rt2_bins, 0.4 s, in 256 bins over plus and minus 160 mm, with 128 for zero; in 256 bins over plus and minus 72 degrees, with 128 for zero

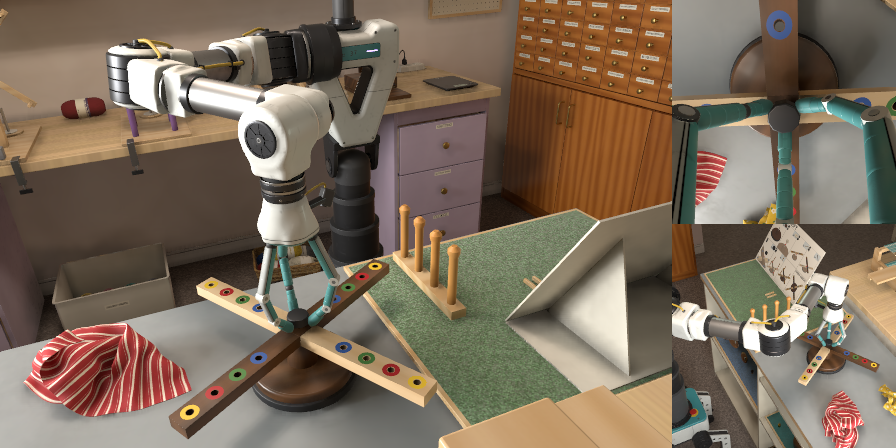R 636 -339 107, -1 0 -100, 100 -1 -1, 26, tips 0 -19 198, 17 10 199, -16 11 198. Base. Camera 1261 -475 588, -85 28 -46, 34 94 -6

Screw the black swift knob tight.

0 128 128 128 127 128 99 239 128 128 128 128 128 128 127 127 128 128 128 128
